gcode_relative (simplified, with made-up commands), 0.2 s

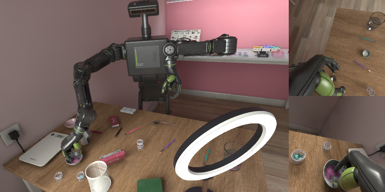R 644 -326 22, -1 -1 -100, 50 -86 0, 4, tips 15 33 124, 15 60 125, 7 44 70, -10 40 62, -22 40 57. L 402 126 226, 43 -48 -77, 29 -73 62, 47, tips 15 -16 124, 24 -77 125, 6 -78 125, -10 -40 66, -21 -39 59. Base. Camera 1202 111 621, -89 -12 -45, -10 99 -8

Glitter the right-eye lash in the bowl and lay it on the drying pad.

T1 G91 G1 X1.6 Y0.4 Z6.1 A0.0 B0.0 C0.0 S2.4
T2 G91 G1 X0.0 Y0.0 Z0.0 A0.0 B0.0 C0.0 S46.6
